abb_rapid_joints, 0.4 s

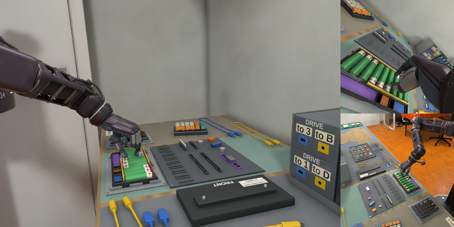R joints 94 55 -116 125 33 -63 91, 482 -168 50, 9 1 -100, 100 -1 9, 7, tips 12 25 104, 13 53 105, 6 37 59, -8 35 53, -18 34 47. Torso joints 606. Base. Camera 512 -794 290, 12 97 -22, 99 -14 -5
MoveAbsJ [94.1,55.2,-116.4,125.3,32.7,-63.0,91.4], vmax, fine, tool0;
g_MoveTo 7.4;
Set_thumb [12.4,24.8,104.0];
Set_index [13.0,53.0,104.9];
Set_middle [5.8,36.6,59.4];
Set_ring [-8.3,34.6,52.5];
Set_little [-18.3,34.2,46.9];
Set_torso [606.3];
Set_base [0.0,0.0,0.0];

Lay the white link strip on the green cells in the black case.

MoveAbsJ [94.6,36.2,-114.9,101.8,46.0,-57.0,86.3], vmax, fine, tool0;
g_MoveTo 6.4;
Set_thumb [12.5,26.2,104.2];
Set_index [12.1,53.1,105.5];
Set_middle [4.7,36.6,61.9];
Set_ring [-8.3,34.6,54.5];
Set_little [-18.2,33.4,49.3];
Set_torso [608.9];
Set_base [0.0,-0.2,0.0];
